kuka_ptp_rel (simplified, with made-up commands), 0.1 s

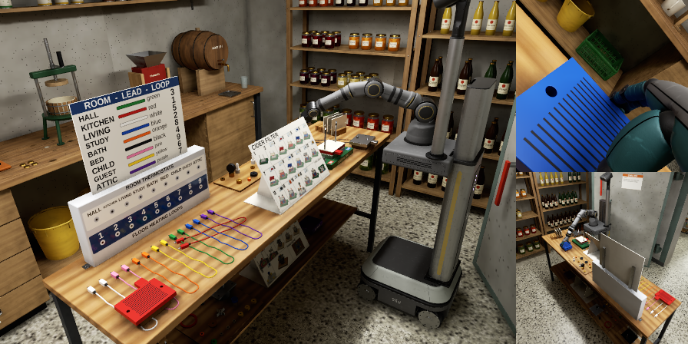R joints -23 60 1 58 -28 29 42, 656 232 50, 1 0 -100, 100 3 1, 81, tips 14 -18 100, 17 93 102, 3 91 104. Torso joints 594. Base. Camera -411 1893 823, 56 -70 -44, -79 -61 -4

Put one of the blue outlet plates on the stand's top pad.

PTP_REL {A1 -0.64, A2 -4.06, A3 0.02, A4 3.04, A5 0.18, A6 1.18, A7 0.17}
